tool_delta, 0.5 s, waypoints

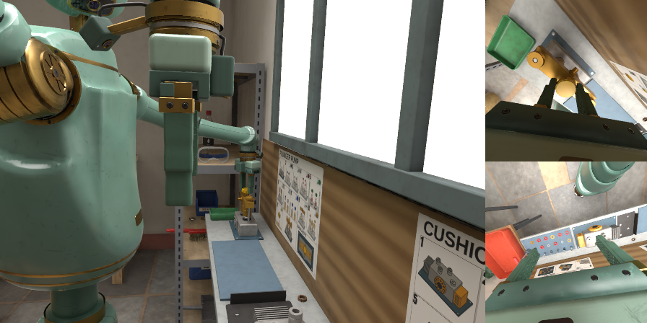R -55 65 309, 0 100 0, -10 0 99, 110. L 26 315 1260, 1 100 1, 63 0 -78, 37. Base. Camera 480, 0 16 99, 100 -3 0

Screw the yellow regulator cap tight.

R500500500 L499501500500500424515
